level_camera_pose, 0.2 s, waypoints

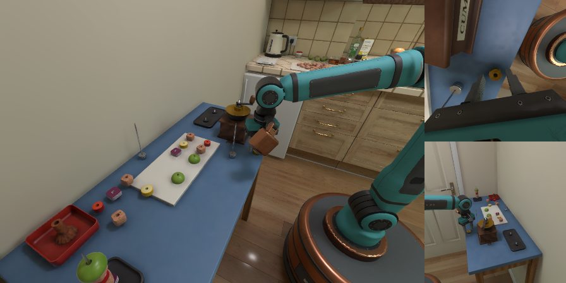R 187 449 582, 0 100 0, 99 0 11, 46. Camera 475, 2 59 81, 100 -3 0
R547612396500600500599500511046

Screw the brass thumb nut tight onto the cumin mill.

R547615396500600500599500511046
